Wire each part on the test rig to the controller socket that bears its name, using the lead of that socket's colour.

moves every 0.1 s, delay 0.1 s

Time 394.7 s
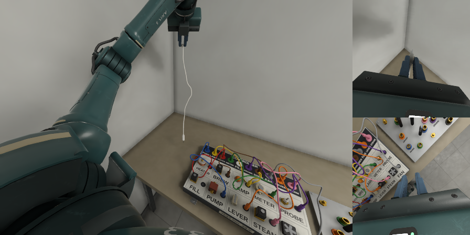C534 R594592253523597511543500410022e619529183 L505509400502571571600500498011e451520343 E540534

hold
hold
hold
hold
hold
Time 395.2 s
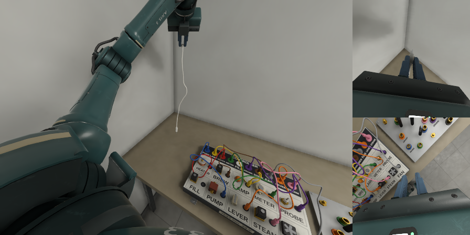C534 R594592253523597511543500410022e619529183 L505509400502571571600500498011e451520343 E540534

hold
hold
hold
hold
hold
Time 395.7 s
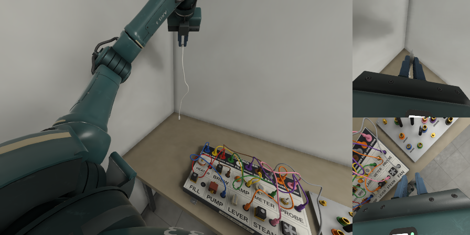C534 R594592253523597511543500410022e619529183 L505509400502571571600500498011e451520343 E540534

hold
hold
hold
hold
hold
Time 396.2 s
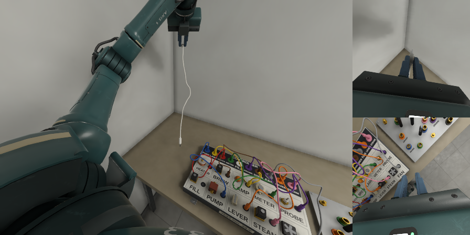C534 R594592253523597511543500410022e619529183 L505509400502571571600500498011e451520343 E540534

hold
hold
hold
hold
hold
